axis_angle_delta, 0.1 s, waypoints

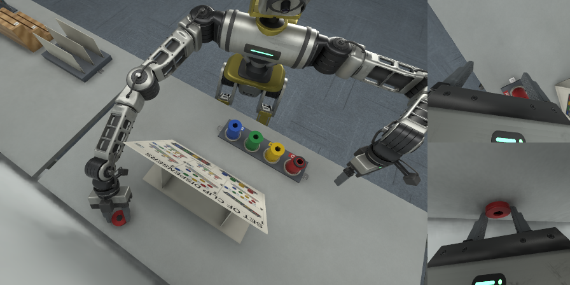R 722 -304 20, 55 20 -81, -35 94 0, 51. L 375 401 132, 17 12 -98, 58 -81 0, 105. Base. Camera 669 -12 744, -40 -9 -91, -30 95 4

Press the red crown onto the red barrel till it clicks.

right position: 0.0 -0.1 2.9; rotation: 0.10 -0.14 0.99 0.4; gripper: 4.1
left position: 0.0 -0.1 0.1; rotation: 0.07 -0.19 -0.98 0.7
base: 0.0 0.0 0.0
